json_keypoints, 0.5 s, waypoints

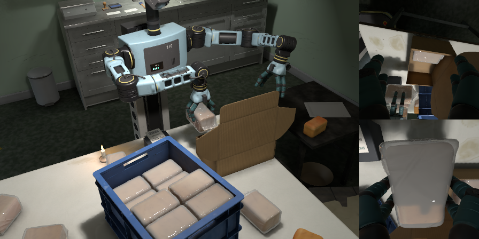R 430 8 205, 0 0 -100, 15 99 0, 77, tips 19 -44 131, 19 49 131, -19 47 131, -19 -45 131. L 525 336 262, 1 -34 -94, 100 2 0, 112, tips 18 66 131, 19 -66 131, -19 -66 131, -19 66 131. Base. Camera 1482 -720 1064, -71 42 -57, 54 84 -6
{"right": {"points": [429.7, 7.9, 325.3, 422.3, -39.8, 205.2, 436.8, 55.9, 205.4], "thumb": [18.5, -44.4, 131.3], "index": [18.6, 48.6, 131.3], "middle": [-18.6, 46.8, 131.1], "ring": [-18.6, -45.3, 131.2]}, "left": {"points": [523.5, 377.0, 375.0, 590.5, 337.5, 262.4, 458.8, 334.4, 262.2], "thumb": [18.4, 65.7, 131.2], "index": [18.6, -65.9, 131.3], "middle": [-18.6, -65.6, 131.2], "ring": [-18.6, 66.0, 131.1]}, "base": [0.0, 0.0, 0.000]}

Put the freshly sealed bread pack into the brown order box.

{"right": {"points": [428.4, 6.5, 326.5, 422.2, -33.8, 206.4, 434.6, 47.5, 206.6], "thumb": [18.5, -40.5, 131.4], "index": [18.6, 43.4, 131.7], "middle": [-18.6, 41.1, 131.5], "ring": [-18.6, -40.9, 131.6]}, "left": {"points": [522.1, 375.5, 376.2, 589.0, 336.5, 263.4, 457.4, 332.9, 263.4], "thumb": [18.4, 65.8, 131.2], "middle": [-18.6, -65.6, 131.6]}, "base": [60.4, 44.8, -0.005]}
